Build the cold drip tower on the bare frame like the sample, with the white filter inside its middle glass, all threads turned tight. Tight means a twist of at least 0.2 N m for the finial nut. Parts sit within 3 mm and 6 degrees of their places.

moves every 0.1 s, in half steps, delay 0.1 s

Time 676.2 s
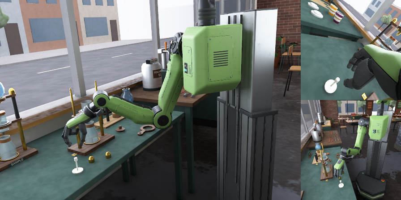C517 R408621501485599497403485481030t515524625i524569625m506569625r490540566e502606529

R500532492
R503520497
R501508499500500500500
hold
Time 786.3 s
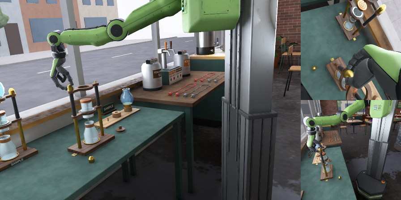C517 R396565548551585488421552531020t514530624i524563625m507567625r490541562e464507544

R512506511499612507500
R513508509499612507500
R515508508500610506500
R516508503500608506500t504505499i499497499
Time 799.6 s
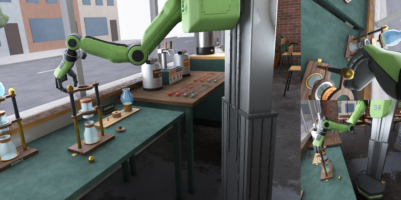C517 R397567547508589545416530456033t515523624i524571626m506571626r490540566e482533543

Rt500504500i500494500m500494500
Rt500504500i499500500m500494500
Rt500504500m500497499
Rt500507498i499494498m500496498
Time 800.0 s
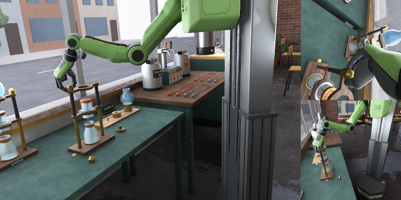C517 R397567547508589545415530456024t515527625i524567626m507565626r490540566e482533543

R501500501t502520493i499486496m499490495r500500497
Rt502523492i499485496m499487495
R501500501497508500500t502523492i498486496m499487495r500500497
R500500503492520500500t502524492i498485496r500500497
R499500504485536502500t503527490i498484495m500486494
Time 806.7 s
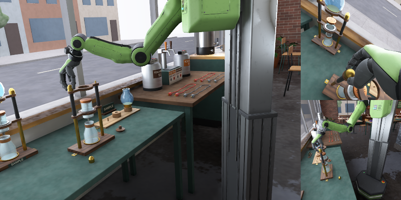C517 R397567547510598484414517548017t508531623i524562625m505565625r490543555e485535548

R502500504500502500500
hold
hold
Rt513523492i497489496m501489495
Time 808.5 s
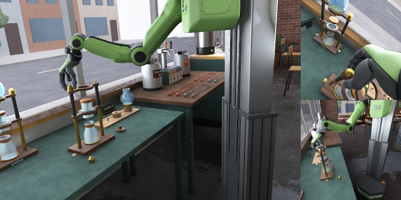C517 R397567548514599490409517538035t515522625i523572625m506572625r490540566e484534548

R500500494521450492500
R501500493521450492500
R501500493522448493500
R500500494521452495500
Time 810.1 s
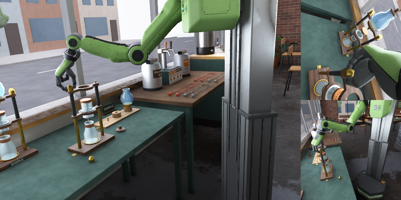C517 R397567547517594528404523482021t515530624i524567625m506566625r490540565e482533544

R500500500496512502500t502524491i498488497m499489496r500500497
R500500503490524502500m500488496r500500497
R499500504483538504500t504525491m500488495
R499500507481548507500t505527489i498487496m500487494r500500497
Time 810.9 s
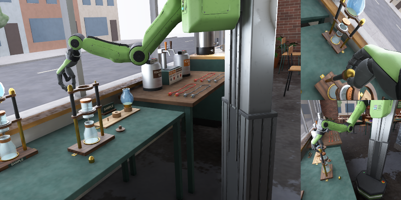C517 R397567547515599495407516532018t508532623i524564625m505565625r490541558e484534547

R503500506485538505500t514532486r500501499
R502500504489526503500
R500500503494514500500t516531486i497485494r499501499
hold
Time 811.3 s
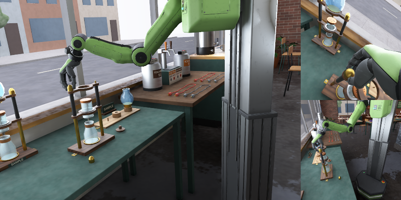C517 R397567548509598483414516548017t507533623i524564625m505565625r490542556e486535549

Rt518531486
hold
Rt513521493i498490497m500489496
Rt503505499i499497499m500497499
Rt499499500i500501500m500501500
Rt499498500i500502500m500503500
Rt501497500i500503500m500504500
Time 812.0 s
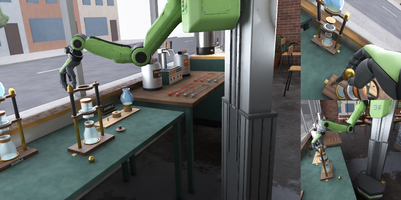C517 R397567548510598483414517549021t506530623i525566625m505566625r489543556e485535549

Rt502494500i500505500m500506500r500500501
Rt505489500i499508500m501506500r500499505
R500500500t506492501i499506500m501504500
Rt505496501i499502500r501499505
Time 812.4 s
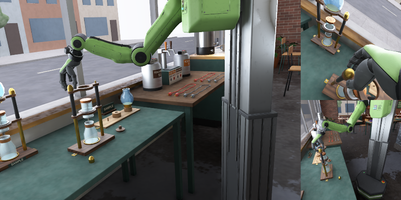C517 R397567548510598483414517549035t510522623i524572625m505573625r489542559e485535549

Rt503499501r501499505
R500496500t502500500r501499505
R500484500
R500470500t501500500
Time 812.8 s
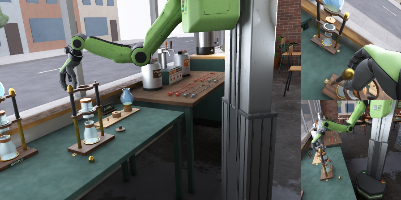C517 R397566548510598483414517549038t514520624i523573625m506573625r490541565e485535549

R501456499500502500500
R501448499t501496500i500504500m500504500
R500446500
R499452499500502500500
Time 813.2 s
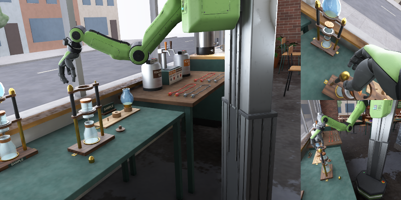C517 R398557548510598483415517550042t515518624i523575625m506575625r490541566e483533549

R499464499
R500478500
R500488500
hold
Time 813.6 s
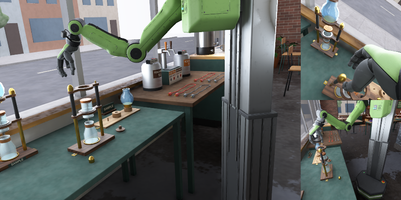C517 R397550548510598483415517550046t515516624i523577625m506577625r490541566e480530549

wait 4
R500500497
hold
hold
hold
B500500506
B500500519
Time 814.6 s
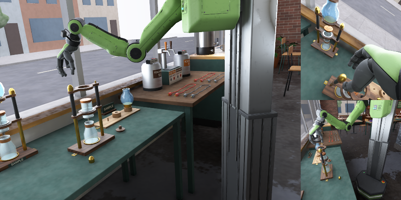C517 R397550547510598483415517550046t515516624i523577625m506577625r490541566e480530549

R499500499 B500500537
R498500496 B500500552
B500500562
R500500497 B500500566
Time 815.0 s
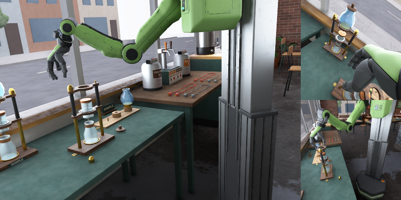C517 R391550522512598484409517537046t515516624i523577625m506577625r490541566e473530536

R501500499500498500500 B500500564
B500500558
R500498500500500500500 B500500547
B500500532
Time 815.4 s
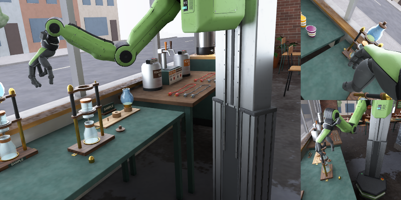C517 R389550494515598487404517521046t515516624i523577625m506577625r490541566e468530523

R500500503 B500500514
R500500506
hold
hold
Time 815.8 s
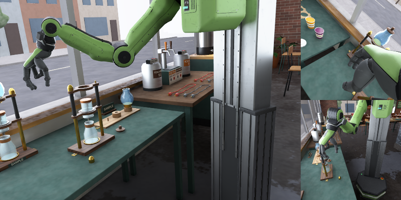C517 R390550488515598488403517518046t515516624i523577625m506577625r490541566e467530517

hold
hold
R504510504501500501500
R508524510501498501500
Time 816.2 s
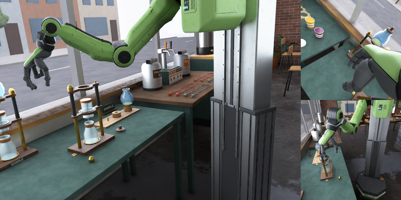C517 R390551488515598488403517518046t515516624i523577625m506577625r490541566e467531518

R512538514503498503500
R516548518503496503500
R521560522504496504500
R524570524504496504500
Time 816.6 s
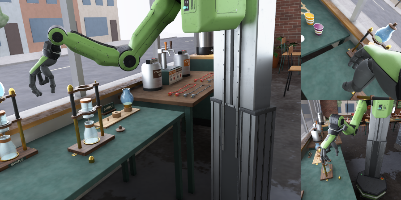C517 R392559491513599490402515516046t515516624i523577625m506577625r490541566e471535521

R528580528504494504500
R528584531505494507500
R530588532505494507500
R531586531503494506500
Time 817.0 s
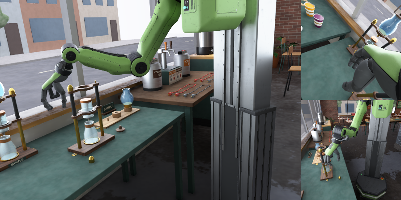C517 R398577498510599494401510512046t515516624i523577625m506577625r490541566e482543528

R533586532504494504500
R533586535503492506500
R533584535503492506500
R533584535503492506500
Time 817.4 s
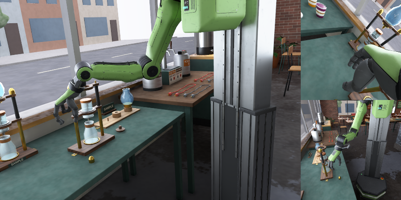C517 R405596505506600498400506507046t515516624i523577625m506577625r490541566e493548535

R534584534502492504500
R534586534502492504500
R533586535500492506500
R531584534500492506500
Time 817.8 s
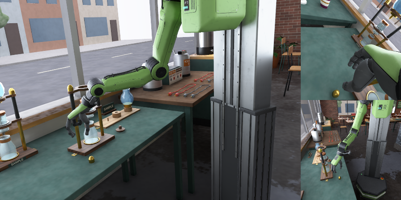C517 R414617514502600499400502500046t515516624i523577625m506577625r490541566e504551542

R527578527500494503500
R519570520500494503500
R511556512
R506540505500496500500
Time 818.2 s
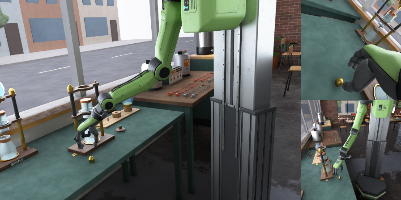C517 R418633518500600500400500496046t515516624i523577625m506577625r490541566e505552541

R501526501
R500516500
R500508500
hold
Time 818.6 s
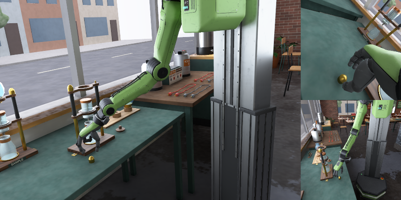C517 R418637518500600500400500495046t515516624i523577625m506577625r490541566e504552540

hold
R499506501
R499514501500498500500
R499520501
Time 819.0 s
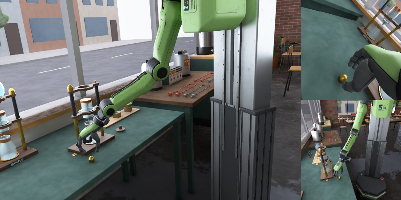C517 R418638519500600500400500494046t515516624i523577625m506577625r490541566e503552539

R499524501500498500500
R500528500500498500500
R500528500
R500524500500498500500
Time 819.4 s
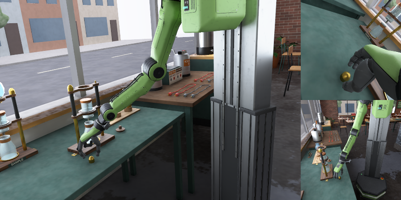C517 R418644519500600500400500493046t515516624i523577625m506577625r490541566e499551536

R500518500
R500514500
R500510500
R500508500
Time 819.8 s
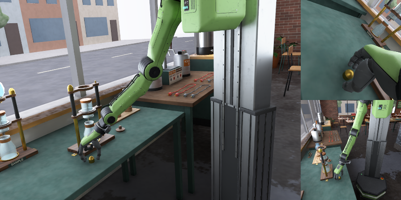C517 R418648519500600500400500492046t515516624i523577625m506577625r490541566e495549533

R500506500
R500504500
hold
hold
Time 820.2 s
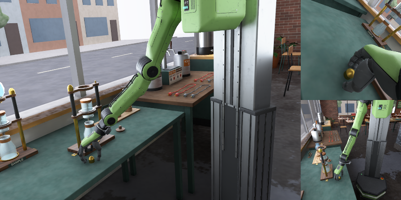C517 R418649519500600500400500492046t515516624i523577625m506577625r490541566e493549532

Rt500505500i500497500m500496500
Ri500496500
Rt500505500i500496500m500496500
Rt500504500i500496500m500496500
Ri500496500m500496500
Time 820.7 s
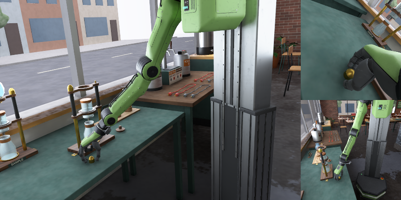C517 R418649519500600500400500492037t515521624i523573625m506573625r490541566e493549532

Rt500503500i500496500m500496500
Rt500503500i500496500m500496500
Rt499503500i500496500m500496500
Rt499503500i500496500m500496500
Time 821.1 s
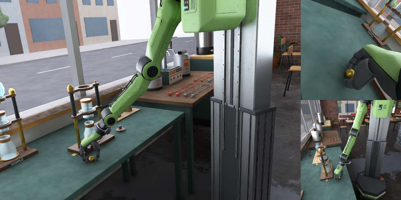C517 R418649519500600500400500492028t516525624i523568625m506568625r490541566e493549532

Rt500503500i500496500m500496500
Rt500504500i500496500m500496500
Rt500504500i500499500m500496500
Rt500501500m501500500
Rt501506499i500498500m500498499r500500499
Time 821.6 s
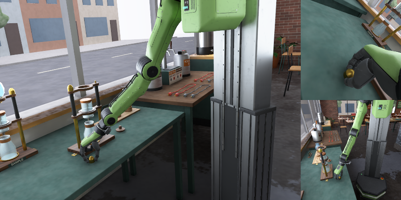C517 R418649519500600500400500492022t515527625i524564625m506563626r490541566e493549532

Rt501511497i499495499m500496498r500500497
Rt501514496i499493498m500493497
Rr500500497
Rt501514496i499492497m500492497r500500497
